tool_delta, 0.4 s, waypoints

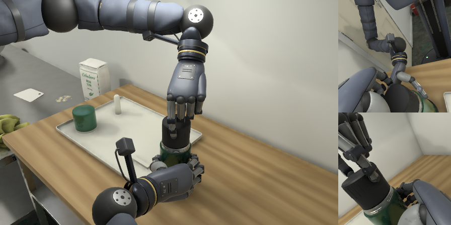R 21 430 480, 0 39 92, 100 -5 2, 65, tips 21 9 125, 23 89 125, 5 88 125, -12 84 121, -28 84 109. L 24 330 491, 0 100 -1, 21 1 98, 37, tips 14 -12 124, 16 -83 126, 6 -45 62, -10 -42 56, -22 -41 51. Base. Camera 533, 1 52 85, 100 -2 0

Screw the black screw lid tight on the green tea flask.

R494500502501499501486t500553483i498469496m500482497r500493500l500500500 L499500501500502576485t501476496i502526496m500500500r501501500l500499500 B500500500
